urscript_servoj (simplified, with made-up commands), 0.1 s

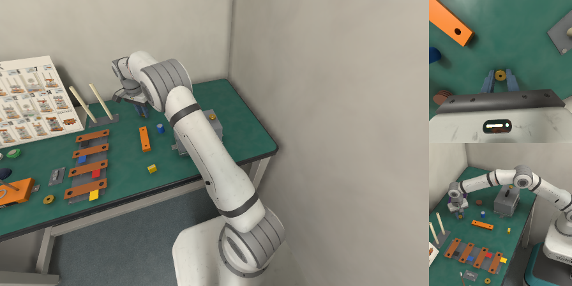R joints -20 48 63 0 68 61, 704 228 16, 1 0 -100, 66 76 0, 25. Torso joints 348. Camera -4 124 555, 60 -22 -77, -34 -94 0
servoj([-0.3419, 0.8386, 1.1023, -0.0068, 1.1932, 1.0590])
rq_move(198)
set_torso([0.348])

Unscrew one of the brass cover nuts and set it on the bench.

servoj([-0.3428, 0.8380, 1.1086, -0.0068, 1.1876, 1.0600])
rq_move(175)
